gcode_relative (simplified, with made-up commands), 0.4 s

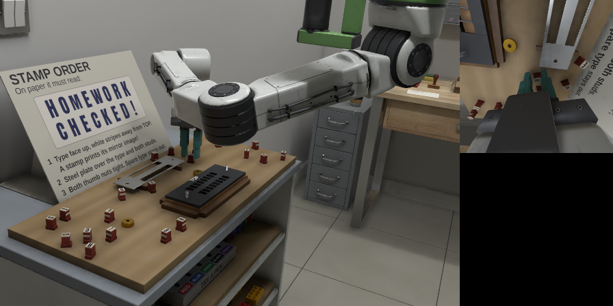R 777 37 51, 0 0 -100, 95 31 0, 21. Base. Camera 184 1010 487, 42 -84 -35, -88 -47 7

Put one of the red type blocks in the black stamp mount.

G91 G1 X-0.1 Y-0.3 Z-1.4 A0.0 B0.0 C0.0 S0.2
